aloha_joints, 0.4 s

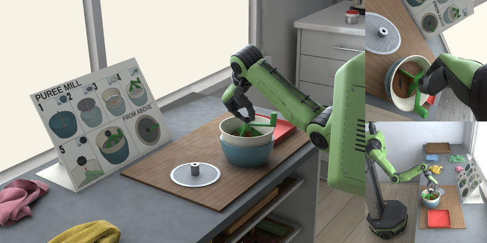R joints 37 24 85 -96 -18, 586 -412 150, -25 -44 -86, 97 -8 -24, 15, tips 18 26 124, 15 67 125, 6 45 63, -10 43 56. Torso joints 689. Base. Camera -189 808 764, 59 -70 -40, -78 -62 -5
[0.646, 0.422, 1.478, -1.673, -0.306, 0.15, 0.018, 0.026, 0.124, 0.015, 0.067, 0.125, 0.006, 0.045, 0.063, -0.010, 0.043, 0.056, 0.689, 0.000, 0.000, 0.000]

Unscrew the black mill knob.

[0.528, 0.423, 1.624, -1.553, -0.593, 0.00, 0.016, 0.046, 0.118, 0.018, 0.050, 0.120, 0.006, 0.045, 0.063, -0.010, 0.042, 0.056, 0.689, 0.000, 0.000, 0.000]
